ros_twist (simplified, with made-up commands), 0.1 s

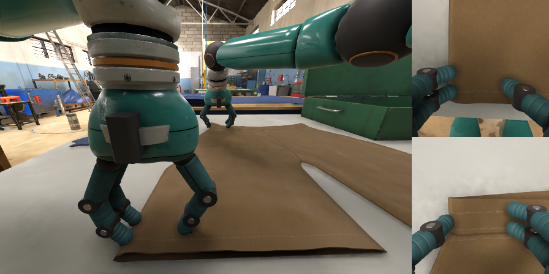R 734 -47 26, 42 -7 -91, 0 -100 8, 55, tips 0 -36 145, 12 36 147, -12 36 147. L 310 54 21, 0 3 -100, 1 -100 -3, 46, tips 0 31 145, 12 -33 146, -12 -33 146. Base. Head 0 20. Camera 186 0 170, 94 0 -34, 0 -100 0

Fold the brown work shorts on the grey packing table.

right_twist: {linear: {x: 0.000, y: 0.000, z: 0.000}, angular: {x: 0.00, y: 0.00, z: 0.00}}
right_gripper: {position: 0.054}
right_thumb: {thumb_x: 0.000, thumb_y: 0.000, thumb_z: 0.000}
right_index: {index_x: 0.000, index_y: 0.000, index_z: 0.000}
right_middle: {middle_x: 0.000, middle_y: 0.000, middle_z: 0.000}
left_twist: {linear: {x: 0.000, y: 0.000, z: 0.000}, angular: {x: 0.00, y: 0.00, z: 0.00}}
left_gripper: {position: 0.055}
left_thumb: {thumb_x: 0.000, thumb_y: 0.000, thumb_z: 0.000}
left_index: {index_x: 0.000, index_y: 0.000, index_z: 0.000}
left_middle: {middle_x: 0.000, middle_y: 0.000, middle_z: 0.000}
cmd_vel: {linear: {x: 0.000, y: 0.000}, angular: {z: 0.00}}
head: {pan: 0.00, tilt: 0.00}
